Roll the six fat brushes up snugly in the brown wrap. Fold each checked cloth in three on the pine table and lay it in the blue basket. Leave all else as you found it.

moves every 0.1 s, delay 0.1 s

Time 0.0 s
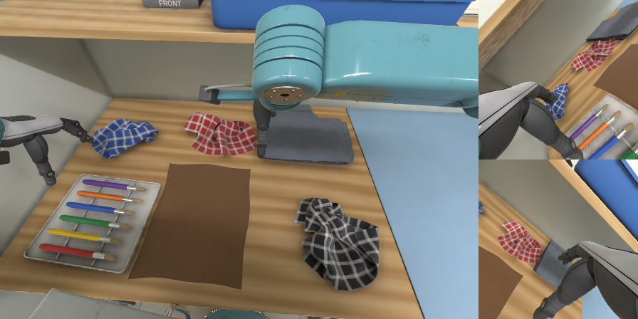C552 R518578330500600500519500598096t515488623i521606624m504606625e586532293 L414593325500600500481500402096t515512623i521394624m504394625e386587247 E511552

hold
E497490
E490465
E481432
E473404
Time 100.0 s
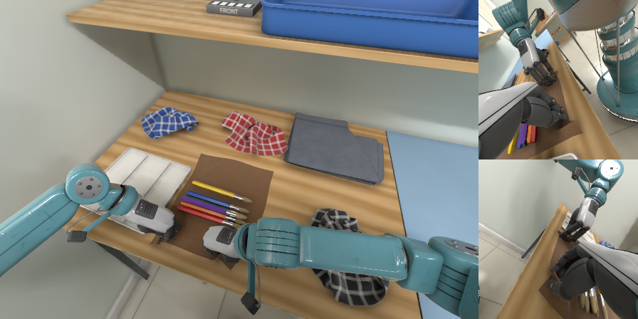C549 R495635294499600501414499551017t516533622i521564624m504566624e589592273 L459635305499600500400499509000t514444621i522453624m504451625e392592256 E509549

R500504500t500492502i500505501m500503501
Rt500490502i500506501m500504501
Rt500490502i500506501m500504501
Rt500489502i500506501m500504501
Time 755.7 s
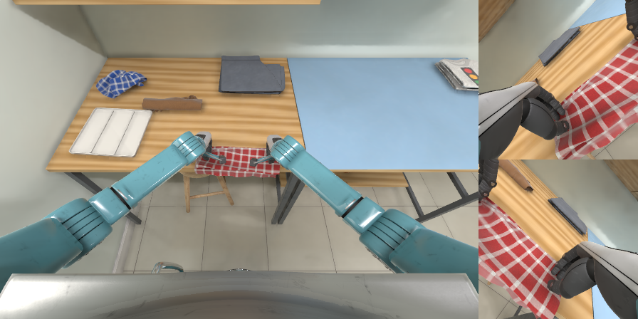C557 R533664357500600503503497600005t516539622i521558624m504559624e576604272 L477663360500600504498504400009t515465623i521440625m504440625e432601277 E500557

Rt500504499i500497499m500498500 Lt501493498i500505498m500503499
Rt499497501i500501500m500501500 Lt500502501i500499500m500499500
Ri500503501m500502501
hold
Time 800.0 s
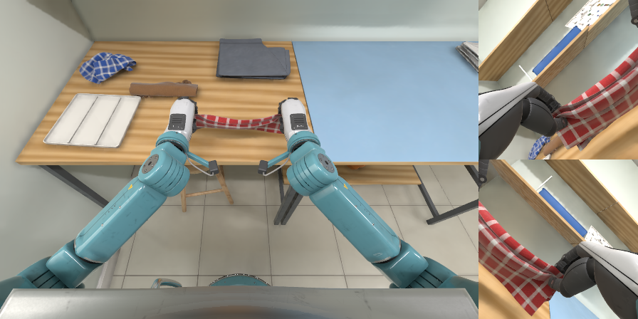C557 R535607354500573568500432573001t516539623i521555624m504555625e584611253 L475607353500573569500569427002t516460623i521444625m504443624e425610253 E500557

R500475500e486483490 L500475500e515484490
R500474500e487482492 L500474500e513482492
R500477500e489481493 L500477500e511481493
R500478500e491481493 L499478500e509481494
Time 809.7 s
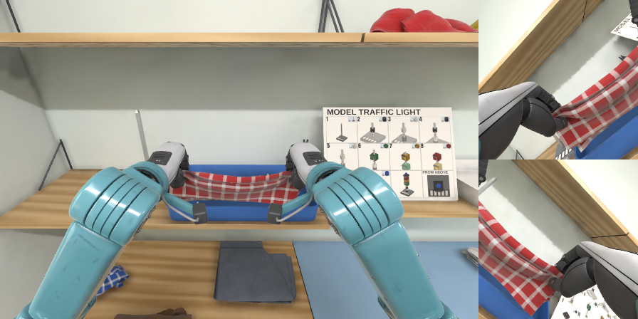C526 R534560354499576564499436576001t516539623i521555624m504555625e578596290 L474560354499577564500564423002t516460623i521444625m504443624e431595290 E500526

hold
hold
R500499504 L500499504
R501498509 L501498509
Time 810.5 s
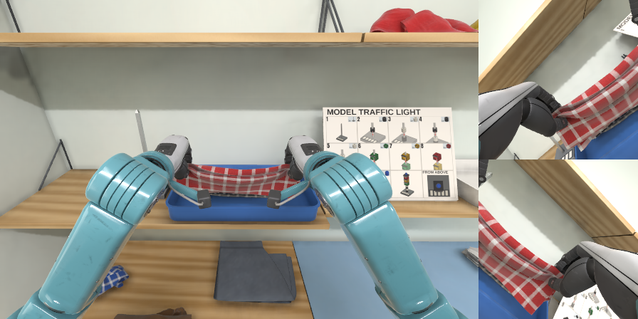C526 R535559363499577563499437577001t516539623i521555624m504555625e577593293 L475559363499578563500563422002t516460623i521444625m504443624e433592293 E500526

R502498530498500500500e503485510 L501499530499500500500e498486509
R501500530498500500500e508481510 L501500530498500500500e493482510
R502502530498501500500e505484509 L500502530498500499500e496484509
R501504529498500500500 L500504530498500499500
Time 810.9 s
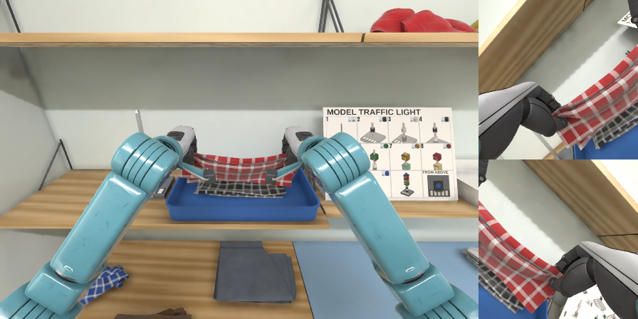C526 R535559377500580560500440580001t516539623i521555624m504555625e579586297 L475559377500580560501560420002t516460623i521444625m504443624e432585297 E500526

R500505529498500500500 L500505529498501500500
R500505530498500500500e498485508 L501505529498501500500e502485508
R500506529498500500500e503482508 L500506529498500500500e498482508
R501508528497500500500e500485507 L500508528497500500500e500484507
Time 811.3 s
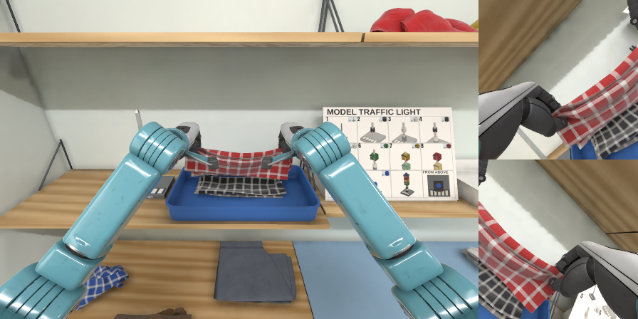C526 R535561389500582558500442582001t516539623i521555624m504555625e578580300 L475561388500582558500558418002t516460623i521444625m504443624e433580300 E500526

R500511526e497488506 L500511527497500500500e500484507
R499514525498499500500e499487505 L500514526498500500500e501486506
R500516525498500501500e498488505 L499516525498500500500
R501518523498500501500 L501518523498500500500
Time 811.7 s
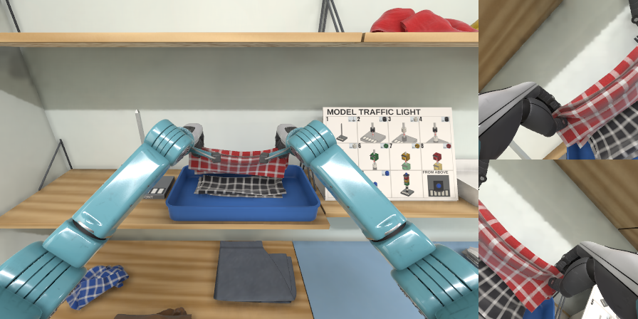C526 R535567400500584554500446584001t516539623i521555624m504555625e577574303 L475567399500584554500554416002t516460623i521444625m504443624e434574302 E500526

R500520520498500500500 L500519521498500500500
R500520518498500500500 L500521518498500500500
R499521514498500500500 L500521514498500500500
R500520510498500500500 L501520510498501500500
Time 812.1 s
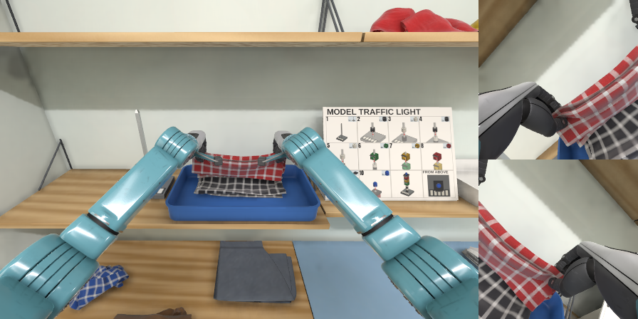C526 R535577408500586551500449586001t516538623i521555624m504555625e572573304 L475577408500586551500551414002t516460623i521444625m504443624e439572303 E500526

R500516506498500500500 L500515506
R500511503 L500511503499500500500
R500505501 L500506501
hold
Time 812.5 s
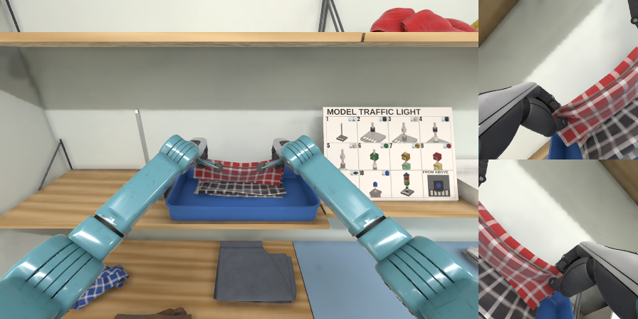C526 R535581409500587550500450587001t516538623i521555624m504555625e571573304 L475581409500587550500550413002t516460623i521444625m504443624e440573303 E500526

hold
hold
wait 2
R500500498 L500499498
R500500496 L500499496
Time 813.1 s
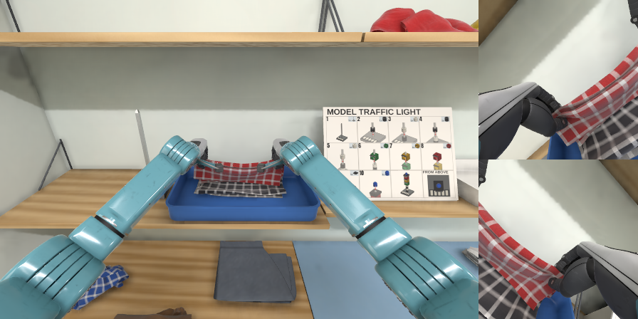C526 R535581409500587550500450587001t516538623i521555624m504555625e571574304 L475581409500587550500550413002t516460623i521444625m504443624e440573303 E500526

R500499493 L500499493
R500498491 L500499491
R500500489499500500500 L499500489
R500502488 L499502488499500500500
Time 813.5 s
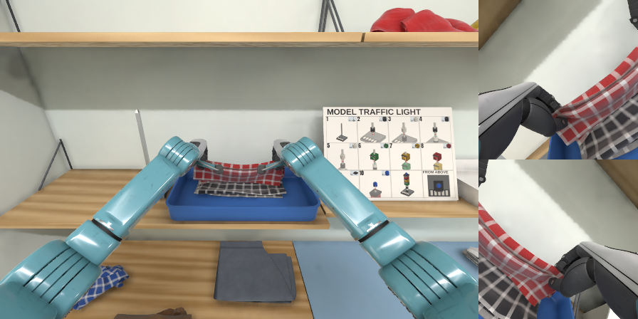C526 R535580406500587550500450587001t516538623i521555624m504555625e573576303 L475580406500587550500550413002t516460623i521444625m504443624e438576302 E500526

R500503488499500500500 L500504488
R501504488498500500500 L500504488498500499500
R500505489 L500505489
R500506490498500500500 L500505490498500500500
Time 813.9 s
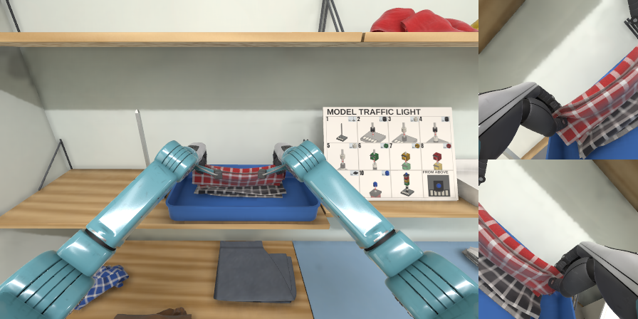C526 R535582400500588548500452588001t516538623i521555624m504555625e576580301 L475582400501588548500548412002t516460623i521444625m504443624e435579300 E500526

R500508490498500500500 L500507490
R500508491498500500500 L500508491498500500500
R500508492497500500500 L500508492497500500500
R500509493497500500500 L499509493496500500500
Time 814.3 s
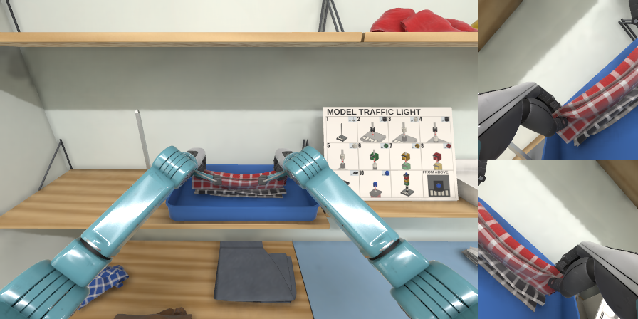C526 R535585396500589546500454589001t516538623i521554624m504555625e577582299 L475585396500589546500546411002t516460623i521444625m504443624e434582299 E500526

R500509493497500500500 L500509493497500500500e496502498
R499510493496500500500 L500510493497500500500e496502498
R499511494496500500500 L500510494496500500500
R500511495496500500500 L500511495496500500500
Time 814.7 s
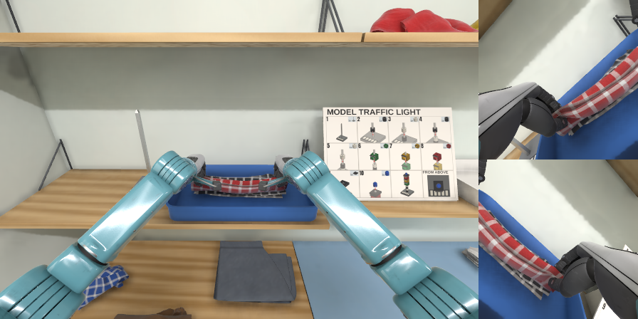C526 R535590393500591541500459591001t516538623i521554624m504555625e578584298 L475590393500591541500541409002t516460623i521444625m504443624e432583298 E500526

R501509496496500500500 L500510496496500500500
R501508497496500500500 L500509497496500500500
R500506498497500500500 L500506498497500500500
R499504499498500500500 L500504499498500500500
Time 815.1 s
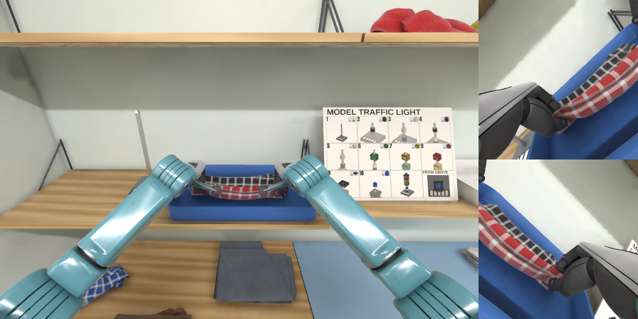C526 R535593391500593536500464593001t516538623i521554624m504555625e578585298 L475593391500593536500536407002t516460623i521444625m504443624e432584298 E500526

hold
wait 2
R500500500
L500500500499500500500
R500502500499500500500 L500501500
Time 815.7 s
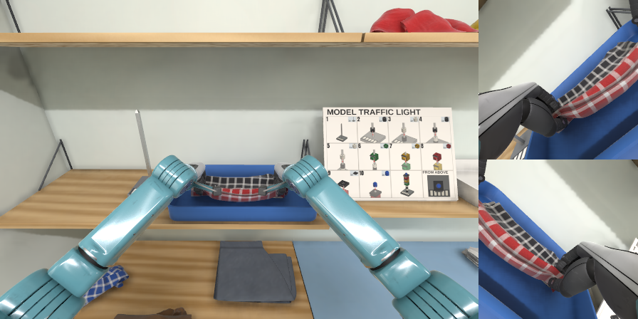C526 R535594391500594535500465594001t516538623i521554624m504555625e577585298 L475594391500594535500535406002t516460623i521444625m504443624e433584298 E500526

R500503499 L500502499499500500500
R500502499498500500500 L500504499498500500500
R501503499 L500504499
R500503499498499500500 L500503499498500500500
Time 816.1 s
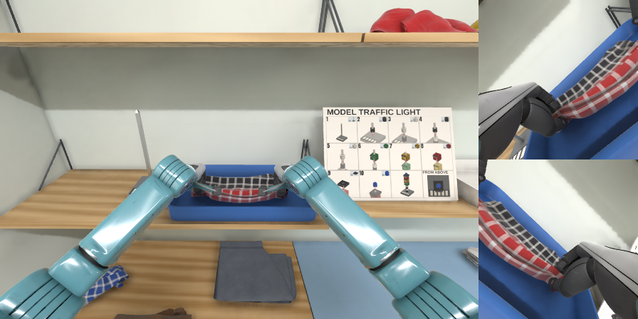C526 R535595391500594533500467594001t516538623i521554624m504555625e577585298 L475595391500594533500533406002t516460623i521444625m504443624e433584298 E500526

R500504499498499500500 L500503499498500500500
R500503499498500500500 L500503499498500500500
R500503499498500500500 L500504499498500500500
R500503499498500500500 L500503499498500500500
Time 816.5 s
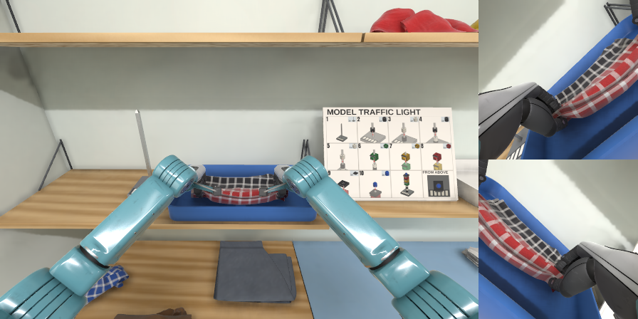C526 R535597390500595530499470595001t516538623i521554624m504555625e577585298 L475597390500595530500530405002t516460623i521444625m504443624e433584298 E500526

R501503499498500500500 L500503499498500500500
R501503499498500500500 L500503499
R500503499 L500503499498500500500
R500503499499500500500 L500503499
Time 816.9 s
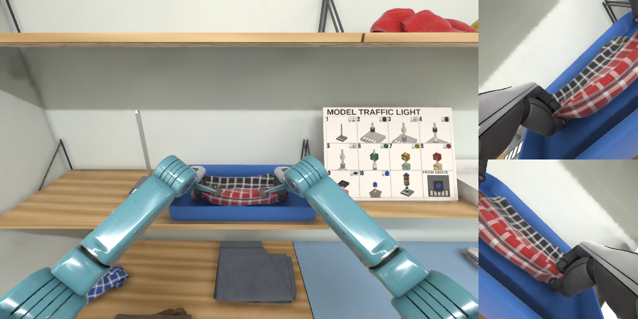C526 R536598390500596528499472596001t516538623i521554624m504555625e577585298 L475598390500596528500528404002t516460623i521444625m504443624e434584298 E500526

R500502499
R500501499499500500500 L499501499
hold
hold
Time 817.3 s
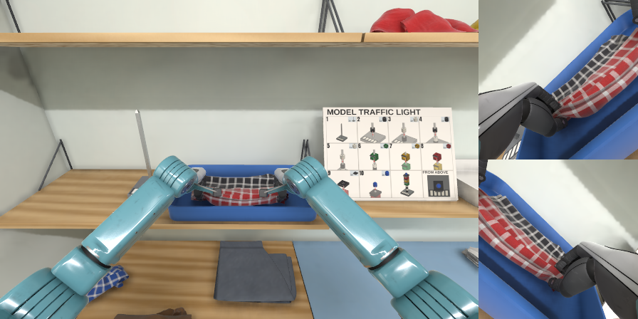C526 R536599389500596527499473596001t516538623i521554624m504555625e577585298 L475599389500596527500527404002t516460623i521444625m504443624e433584298 E500526

hold
R500500501t500509497i499494498m501498499 L500500501499500501500t501491497i500507498m500502499
R500500501499501499500t500504499i500499499m501501499 L500500502498500501500t500497499i500502499m500499500
R500499502t499495501i500506501m500506501 L501500502498500500500t500506501i500495500m500496501
R500499502498500500500t499493501i500508501m500508501 L500499502498500500500t499509501i500493501m500495501
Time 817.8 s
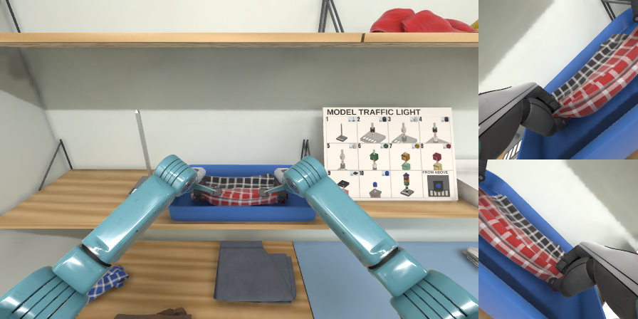C526 R536599390501597526500474597002t516538623i521555624m504556624e576584299 L475599390500597525500525403003t516461623i521444625m504442624e434583299 E500526

R500499502t499490502i500509501m500507501 L500499502t499510501i500492501m500495501
R500499502498500500500t500493501m500505500 L500499502499500500500m500495500
R500500502t500495500i500504500m500504500 L500499502498500500500t500505500i500496500m500496500
R500500502498500500500t500496500i500503500m500504500 L500499502498500500500t500504500i500497500m500496500
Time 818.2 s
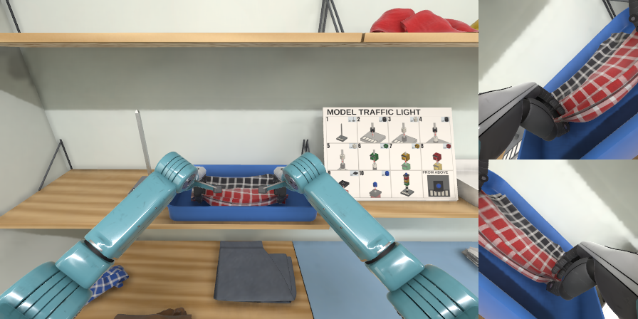C526 R536598390501597523500477597020t515529625i521565625m504564625e575582300 L475598390499597523500523403020t515471624i521436626m504436625e435581299 E500526

R501499502i500503500m500504500 L499500501498500500500t500504500i500496500m500496500
R503499501498500500500t500497500i500503500 L497499500498500500500
R504500500497500500500t500496500i500504500m500503500 L496499500498500500500t500504500i500496500m500497500
R505500499497500500500 L495500500497500500500
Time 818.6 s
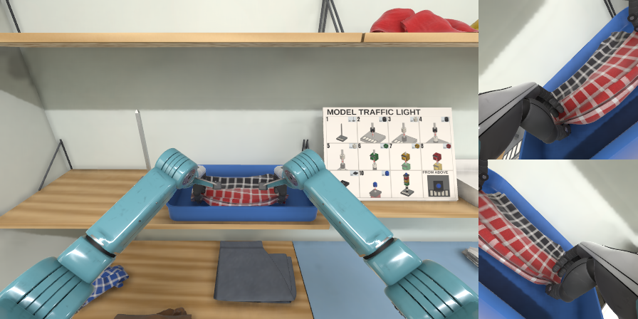C526 R537598391500598520500480598029t515525624i521569625m504569625e575581300 L474598391500598520500520402029t515475624i521431626m504431625e436580300 E500526

R505499499497500500500t500496500i500503500m500503500 L495500500497500500500t501504500i500497500m500497500
R505499500498500500500i500502500 L495499500497500500500
R505499500498500500500i500502500m500502500 L495499499i500498500m500498500
R505499500498500500500 L495500499498500500500t500501500
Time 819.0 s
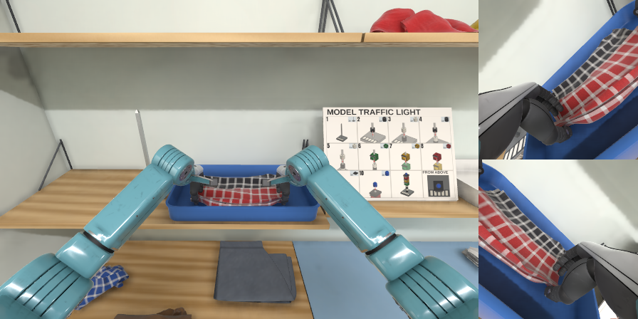C526 R538598390500599517500483599035t515521624i521572625m504572625e575580301 L472598390500599516500516401035t515479624i521428626m504428625e435579301 E500526

R505499499i500501500m500502500 L495500499m500499500
R506500499499500500500m500501500 L494499500499500500500m500499500
R506500499498500500500t500499500i500501500m500501500 L494499499499500500500t500501500i500499500m500499500
R506499499 L494499499498500500500m500499500
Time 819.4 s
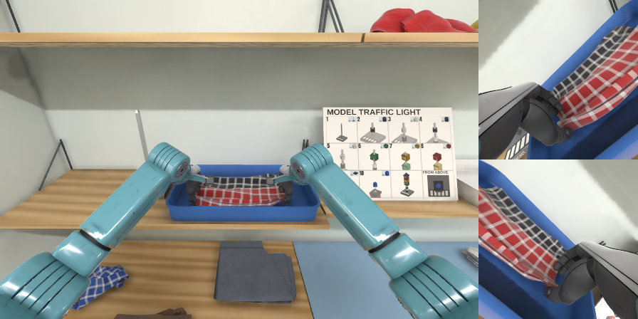C526 R541598390500599514500486599037t515521624i521573625m504573625e577579301 L470598390500599514500514401037t515479624i521427626m504427625e434578301 E500526

R505499499499500500500t500498500i500501500m500501500 L494499499t500502500i500499500m500499500
R505499499499500500500e506497501 L494499500499500500500
R505498499499500500500 L495499499499500500500
R504497499 L496497500
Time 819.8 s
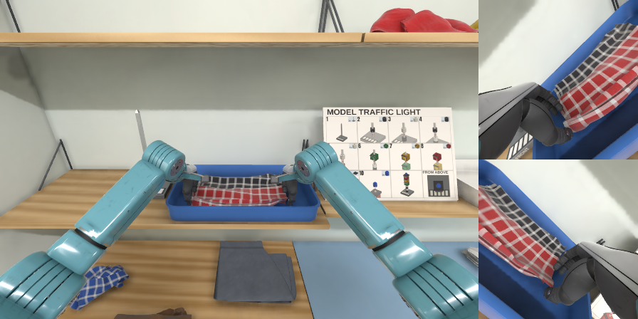C526 R543597390500599513500487599040t515519624i521574625m504574625e579578301 L467597389500599512500512401040t515481624i521426626m504426625e433578301 E500526

R503495500 L497495500
R503495500 L498495500
R503495500 L498495500
R503495500 L497495500
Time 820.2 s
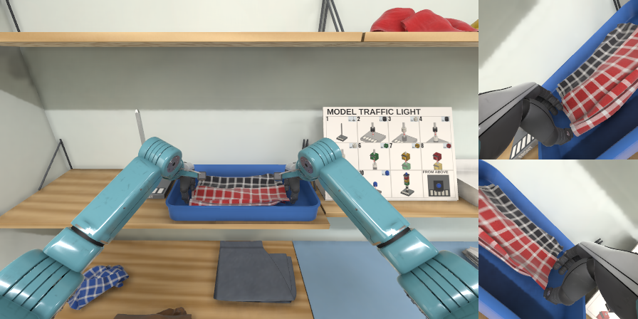C526 R545595389500599512500488599040t515519624i521574625m504574625e579577301 L466595389500599512500512401040t515481624i521426626m504426625e432577301 E500526

R503495500 L497495500
R502495500 L497495500
R501495500 L498494500
R501495500 L499494500501500500500
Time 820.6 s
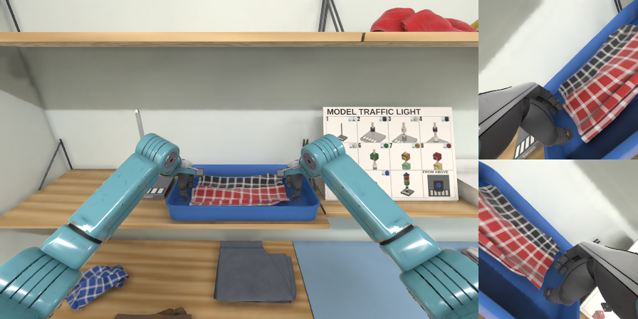C526 R546593389500599513500488599040t515519624i521574625m504574625e580576301 L465593389500599512500512401040t515481624i521426626m504426625e431576301 E500526

R501494500501500500500 L500494500
R500494500502500500500 L500494499501500500500
R500494500 L500494499502500500500
R500494500501500500500 L499494500
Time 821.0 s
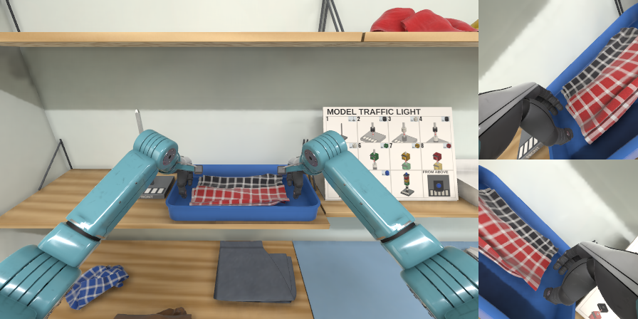C526 R546591389500599514499486599040t515519624i521574625m504574625e580576302 L465590389500599513500513401040t515481624i521426626m504426625e431575301 E500526

R500494500502500500500 L499495500501500500500
R501494500 L500494500502500500500
R501495499501500500500 L500494500
R501494500501500500500 L500494500501500500500
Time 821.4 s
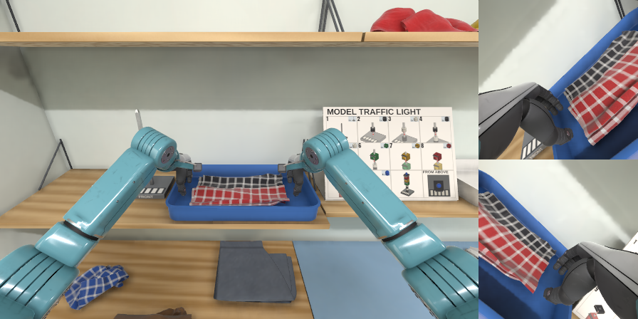C526 R546588389500599516499484599040t515519624i521574625m504574625e581575302 L465588389500599516500516401040t515481624i521426626m504426625e430575301 E500526

R500494500502500500500 L500494500501500500500
R500494500 L500494500502500500500
R500495500501500500500 L500494500
R501494500501500500500 L500495499501500500500
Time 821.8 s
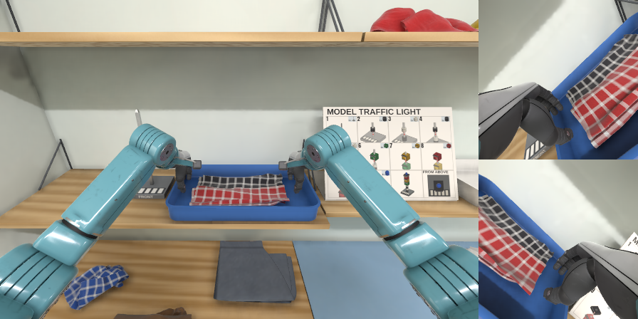C526 R546585389500598518499482598040t515519624i521574625m504574625e581575302 L465585389500598518500518402040t515481624i521426626m504426625e430575301 E500526

R501494500502500500500 L500495499501500500500
R500496500 L499496500501500500500
hold
hold
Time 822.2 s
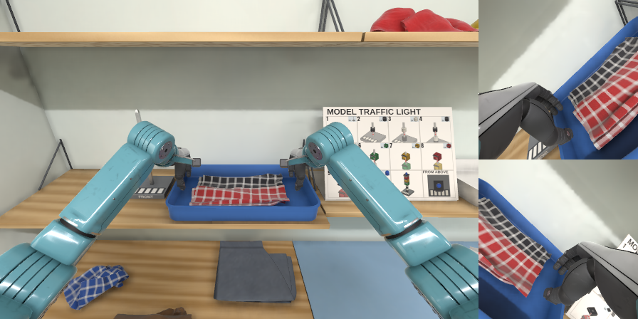C526 R546583390500598520499480598040t515519624i521574625m504574625e581575302 L464583389500598519500519402040t515481624i521426626m504426625e430574301 E500526

R500500500
Li500499500
R500500500t501494500i500506500m500506500 L501501500t500506500i500494500m500494500
R498500501499500500500t501492500i500508500m500508500 L502501500t500511500i500488500m500488500
R496501502 L504502501499500500500t500514500i500486500m500486500
R496502503498500500500 L505502502498500500500
